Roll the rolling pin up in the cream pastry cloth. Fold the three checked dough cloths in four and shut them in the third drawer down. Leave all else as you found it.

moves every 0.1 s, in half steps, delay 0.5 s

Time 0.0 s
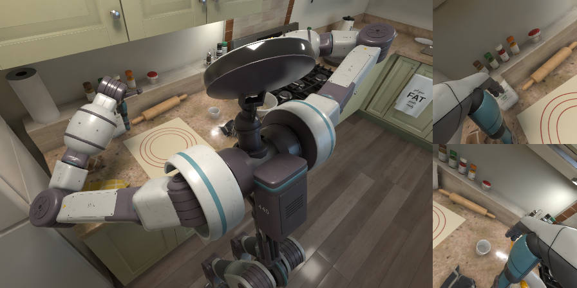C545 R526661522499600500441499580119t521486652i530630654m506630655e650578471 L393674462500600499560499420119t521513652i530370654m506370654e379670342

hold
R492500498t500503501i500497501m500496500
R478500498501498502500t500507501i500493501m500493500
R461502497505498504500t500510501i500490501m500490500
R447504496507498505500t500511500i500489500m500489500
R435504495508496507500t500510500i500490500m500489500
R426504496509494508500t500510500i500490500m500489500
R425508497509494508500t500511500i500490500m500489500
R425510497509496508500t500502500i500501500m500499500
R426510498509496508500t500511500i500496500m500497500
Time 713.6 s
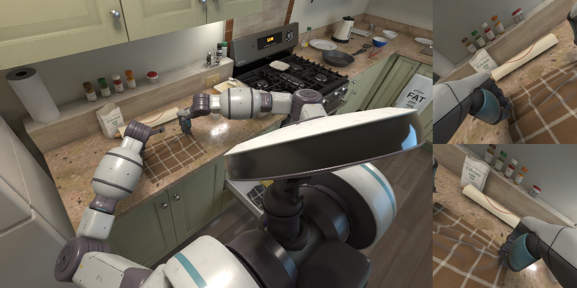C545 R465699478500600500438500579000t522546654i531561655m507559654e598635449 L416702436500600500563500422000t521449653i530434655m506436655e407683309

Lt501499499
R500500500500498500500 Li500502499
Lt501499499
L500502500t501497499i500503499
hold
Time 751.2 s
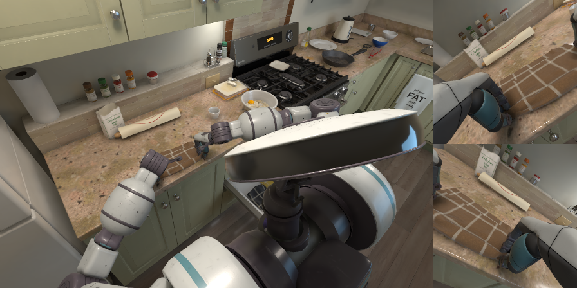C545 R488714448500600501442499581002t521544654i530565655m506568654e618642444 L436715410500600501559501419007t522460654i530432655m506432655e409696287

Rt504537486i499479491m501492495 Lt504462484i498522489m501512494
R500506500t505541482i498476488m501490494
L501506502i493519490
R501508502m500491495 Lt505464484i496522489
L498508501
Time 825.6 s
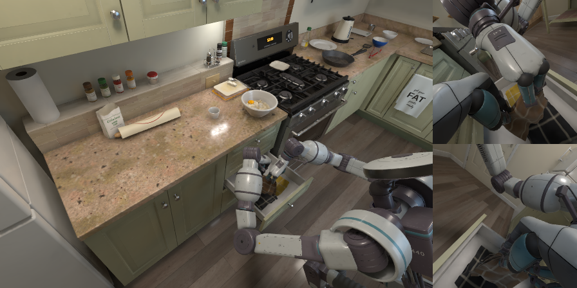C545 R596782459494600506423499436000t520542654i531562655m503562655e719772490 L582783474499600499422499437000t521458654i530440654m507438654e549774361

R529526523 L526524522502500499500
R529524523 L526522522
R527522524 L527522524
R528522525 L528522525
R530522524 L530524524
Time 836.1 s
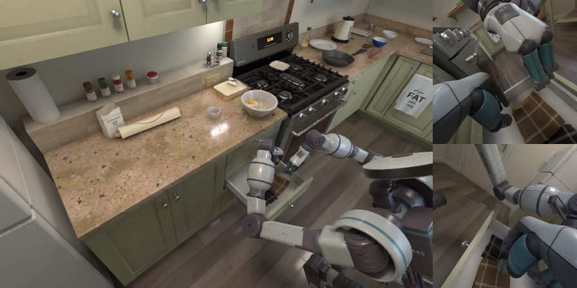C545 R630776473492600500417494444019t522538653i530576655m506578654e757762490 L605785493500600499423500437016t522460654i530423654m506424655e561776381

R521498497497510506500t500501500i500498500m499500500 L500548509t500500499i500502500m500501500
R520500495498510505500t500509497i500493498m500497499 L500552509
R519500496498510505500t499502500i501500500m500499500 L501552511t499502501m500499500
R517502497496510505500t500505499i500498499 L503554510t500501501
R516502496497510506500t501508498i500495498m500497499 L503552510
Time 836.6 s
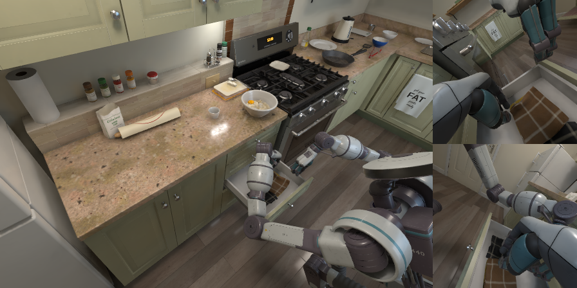C545 R639776471488599494411487456007t522544653i530570655m506571654e775758484 L604796496500600499422500437004t522454653i530428654m506430655e564780380

R518502495498510505500t500497501i500502501m500501501 L505552509
R518502495498510505500t499496501 L506548510
R517504493497510506500m500502501 L510544513
R515506494498510508500t500498501 L511538512
R511506496498508508500 L510528510
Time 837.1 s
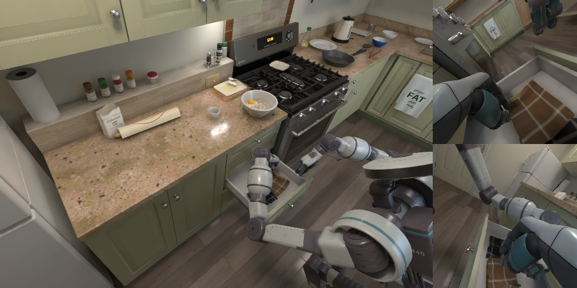C545 R643776471483598493409482464000t522549652i530567654m506570654e783755481 L605808498500600499423500437004t521454653i530430655m506430654e567783379

R509504495498506505500e522480490 L507520508
Re511486499 L505510504
hold
L500500500
hold
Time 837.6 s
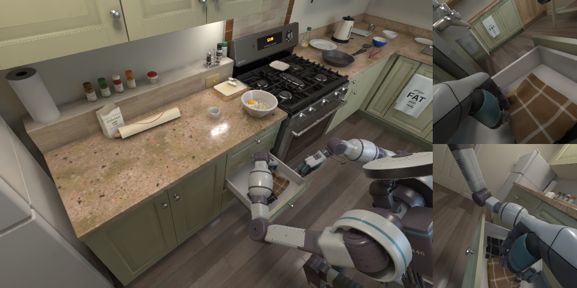C545 R647777469476597493407475473004t521546653i530570655m506570655e795749475 L607820501500600499422499437004t521454653i530430655m506430654e572787380

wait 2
L503500501
L505500504
L508500507
L508500507
L508502507
L508502507
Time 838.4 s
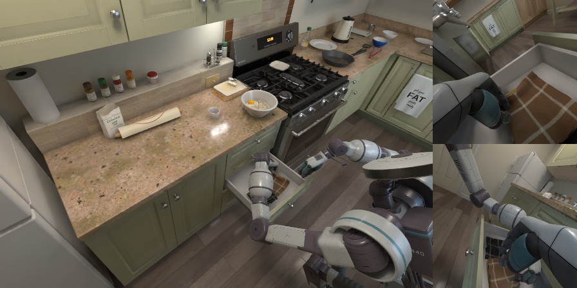C545 R648777469475597493407474474004t521546653i530570655m506570655e796747475 L608822502500600500422500437004t521454653i530430655m506430654e572787380

L509502508
L509500508
L508500507
L508502507
L509502508
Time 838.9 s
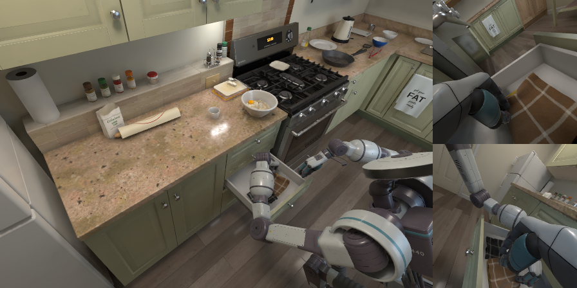C545 R648777469475597493407474474004t521546653i530570655m506570655e796747475 L610822503500600500422500437004t521454653i530430655m506430654e574787382

L509502508
L508502507
L508504507
L508504507
L508504507
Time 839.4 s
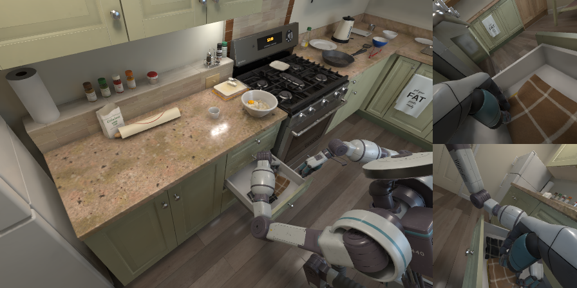C545 R648777469475597493407474474004t521546653i530570655m506570655e796747475 L612822505500600500422500437004t521454653i530430655m506430654e575787384

L508504507
L509504508
L509504508
L508504507
L508504507
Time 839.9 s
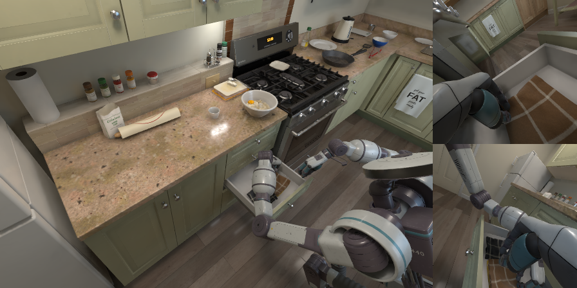C545 R648777469475597493407474474004t521546653i530570655m506570655e796747475 L614823507500600500422500437004t521454653i530430655m506430654e577787386

L507504505
hold
hold
hold
L500492500t500503500i500497500m500497500
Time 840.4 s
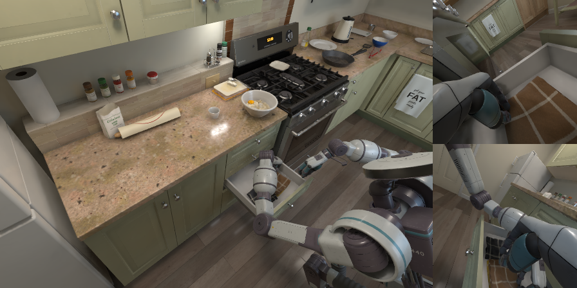C545 R648777469475597493407474474004t521546653i530570655m506570655e796747475 L617824509500600500422499437004t521454653i530430655m506430654e578787387

L502480499t500507500i500493500m500494500
L501468497t500510500i500490500m500491500
L500460496t500511500i500489500m500489500
L498454492t500511500i500489500m500489500
L499450489
L497452486
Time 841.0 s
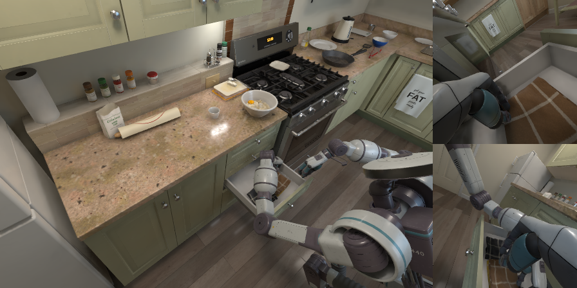C545 R648777469475597493407474474004t521546653i530570655m506570655e796747475 L617824509500600500423500437006t521455653i530429654m506428654e578787388

L495452480
L492454474
L487456468
L484460463
L483462461e471490477
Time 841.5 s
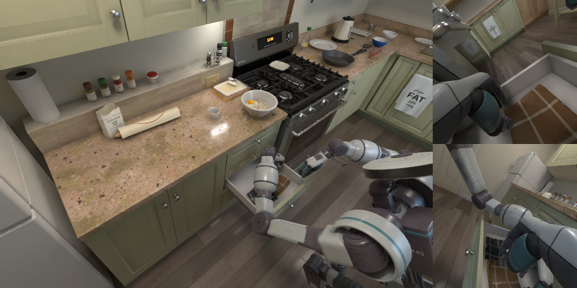C545 R648777469475597493407474474004t521546653i530570655m506570655e796747475 L617814508500600500423500437034t521469653i530414654m506414654e576785388

L480464461
L478466462
L476472461
L475474464
L472476463
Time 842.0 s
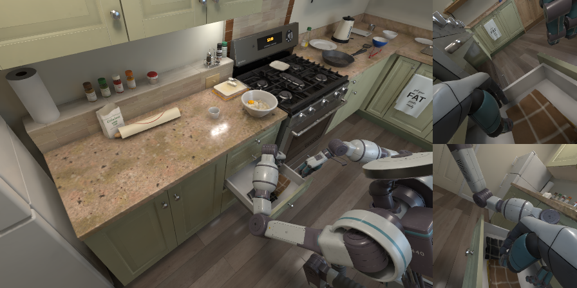C545 R648777469475597493407474474004t521546653i530570655m506570655e796747475 L615802501499600500423500437037t521471653i530413654m506413654e571783384

L471478461
L470482464
L472484467
L476490474
L483494482
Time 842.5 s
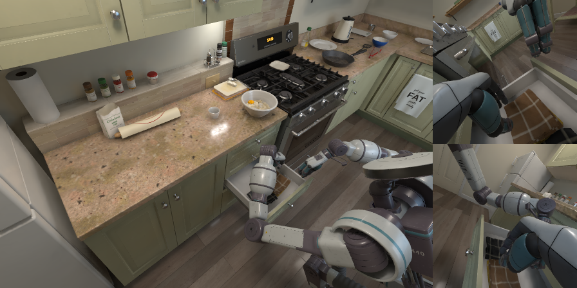C545 R648777469475597493407474474004t521546653i530570655m506570655e797747475 L608793490500600500423500437037t521471653i530413654m506413654e563782376

L491498489
hold
L500500500
hold
hold
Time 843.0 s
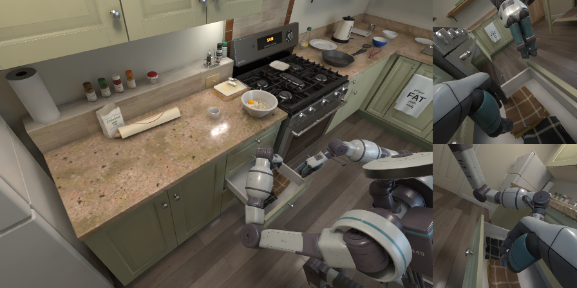C545 R648777469475597493407474474004t521546653i530570655m506570655e796747475 L602789481500600500423500437037t521471653i530413654m506413654e558781369

hold
R500502500
L500496500
Re500496496 L500490500e500488500
Re499492494 L500484500e502478499
Re501488493 L500480500e501474497
R500502500e500488491 L500478500e503474498
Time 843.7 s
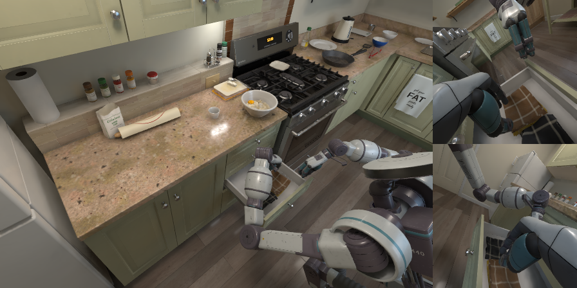C545 R648777469475597493407474474004t521546653i530570655m506570655e796747475 L601788481500600500422500437037t521471653i530413654m506413654e558781369

Re501486490 L500474500e503468498
Re500482488 L500470500e504462495
R502502499e501480486 L500468500e504460495
Re501478486 L500464500e505458497
Re501478486 L500462500e505456497
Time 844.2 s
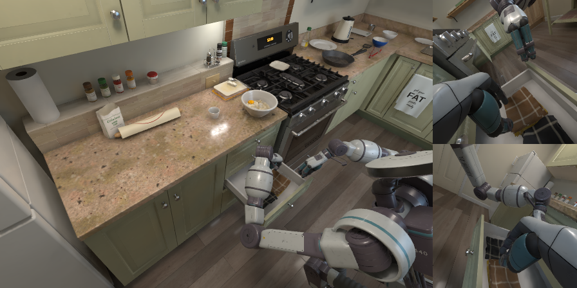C545 R648777469475597493407474474004t521546653i530570655m506570655e797745474 L601784481500600500422499437037t521471653i530413654m506413654e558776369

Re499476487 L500460500e504452495
Re498476485 L500456500e502450496
Re498476485 L500454500e503450498
Re498476485 L500454500e503452498
Re499476487 L500454500e503452498
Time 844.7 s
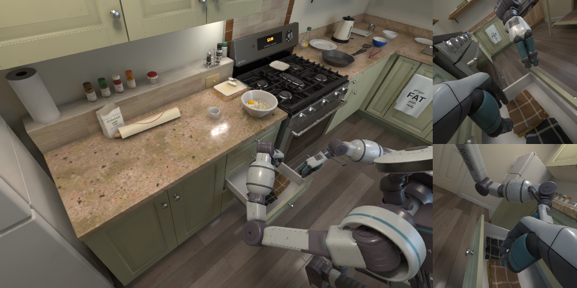C545 R648777469475597493407474474004t521546653i530570655m506570655e797740470 L601775481500600500423500437037t521471653i530413654m506413654e559765368

Re498476488 L500454500e503454498
Re498476488 L500454500e503454498
Re498476488 L500454500e502454499
Re498476488 L500456500e502454499
Re498476488 L500458500e502456499
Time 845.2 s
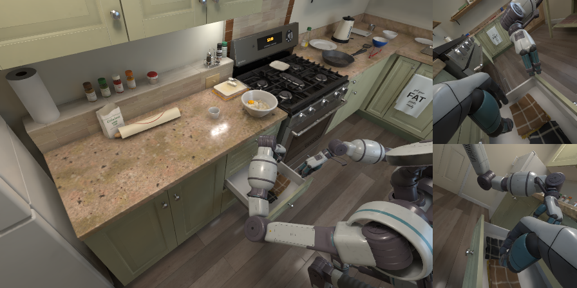C545 R648777469475597493407474474004t521546653i530570655m506570655e796733466 L601763481500600500423500437037t521471653i530413654m506413654e560752367

Re498476488 L500460500e503456498
Re498476488 L500462500e503456498
Re496474489 L500464500e505458497
R500498500e496474489 L500468500e504460495
Re497478490 L500472500e502464496
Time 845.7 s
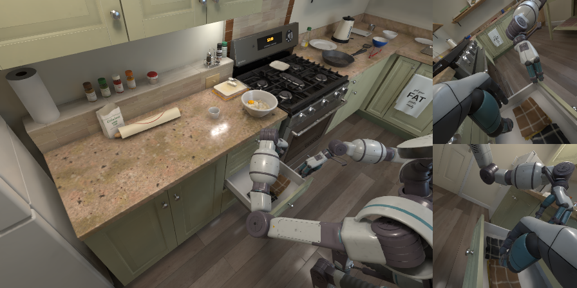C545 R647778469475597493407474474004t521546653i530570655m506570655e796727463 L601751481500600500422500437037t521471653i530413654m506413654e561740367

Re498484492 L500474500e502472499
Re497488495 L500480500e502480499
Re498490497 L500482500e503482501
L500488500e502486499
R500496500 L500492500
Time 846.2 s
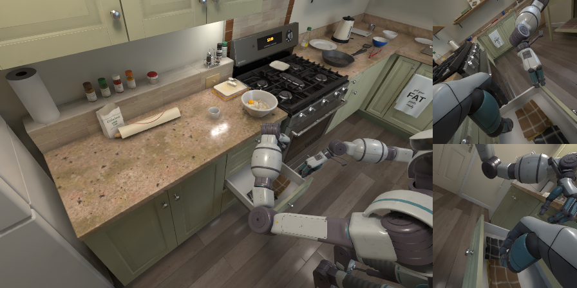C545 R647777469475597493407474474004t521546653i530570655m506570655e795721460 L601742481500600500423500437037t521471653i530413654m506413654e562730366

R500498500
hold
hold
hold
R504498495501504502500
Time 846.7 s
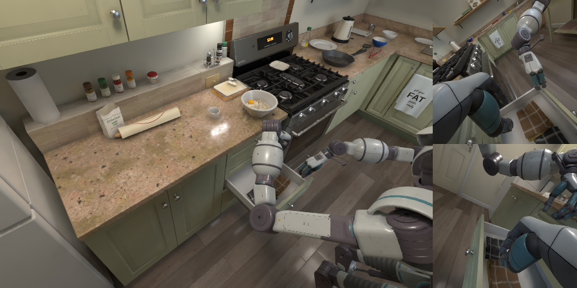C545 R648777469475597493407474474004t521546653i530570655m506570655e794719459 L601739481500600500423500437037t521471653i530413654m506413654e562726366

R509498488499508503500
R514502480500512504500
R517502474499514507500
R522506469499518507500
R521506468499520507500
R518510467499520507500
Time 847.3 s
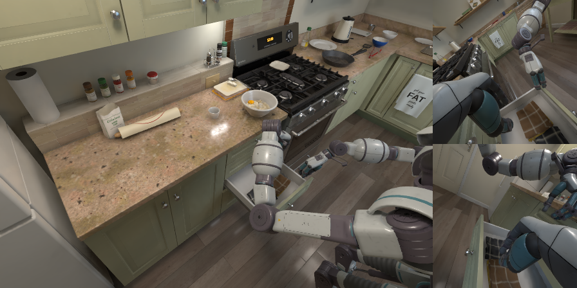C545 R648777468474596494406473477004t521546653i530570655m506570655e796718458 L601738481500600500423500437037t521471653i530413654m506413654e562726366

R517510470500520509500
R516512468500520509500
R515514471500520509500
R512516473500520509500
R510518473500522509500
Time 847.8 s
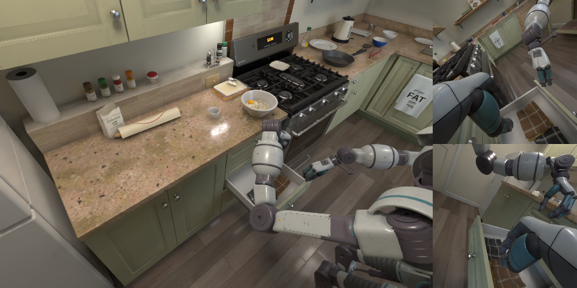C545 R653778461468595497406468490004t521546653i530570655m506570655e804716452 L601738481500600500423500437037t521471653i530413654m506413654e562726366

R509522474500520509500
R508528477502520508500
R506540478504520507500
R504550475502520508500
R504558475502518508500
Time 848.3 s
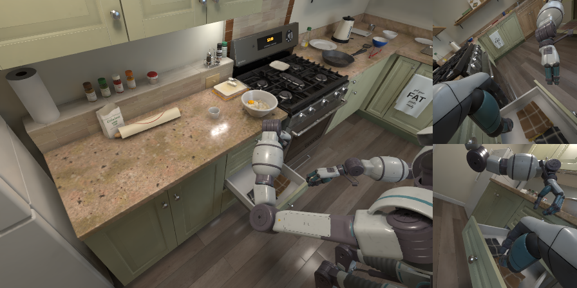C545 R656782453460592504409460510004t521546653i530570655m506570655e812725429 L601738481500600500423500437037t521471653i530413654m506413654e562726366

R502562478504518507500
R499564482504520507500
R496562484502520508500
R494558490504516507500
R492556493502510503500
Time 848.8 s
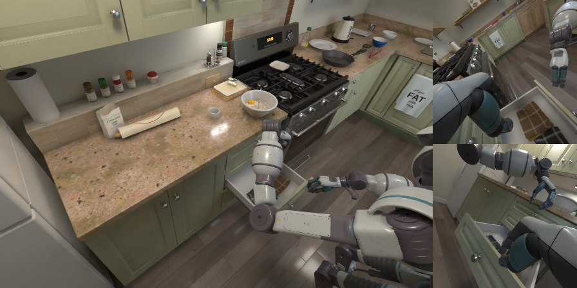C545 R658793448455588512415453524004t521546653i530570655m506570655e811737400 L601738481500600500423500437037t521471653i530413654m506413654e562726366

R490554499501508502500
R488552502501508502500
R489550504502508503500
R488544507502506503500
R491536508501504502500
